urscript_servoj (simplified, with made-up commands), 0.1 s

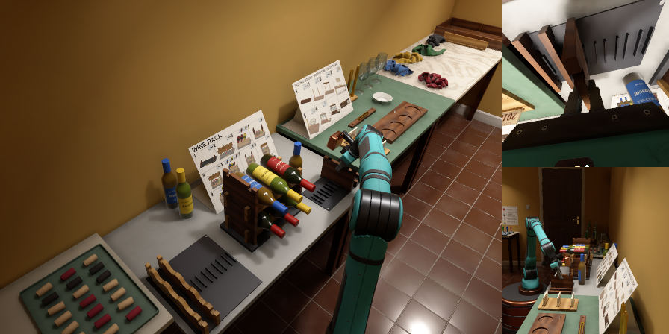R joints 57 17 90 24 62 -71, 563 -633 101, 41 3 -91, -8 100 -1, 14. Base. Camera -64 462 1085, 57 -52 -64, -66 -75 1
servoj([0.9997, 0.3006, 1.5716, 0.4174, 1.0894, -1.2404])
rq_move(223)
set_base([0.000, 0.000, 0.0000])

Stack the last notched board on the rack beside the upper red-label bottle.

servoj([1.0000, 0.2959, 1.5500, 0.4116, 1.1168, -1.2268])
rq_move(255)
set_base([0.000, 0.000, -0.0002])
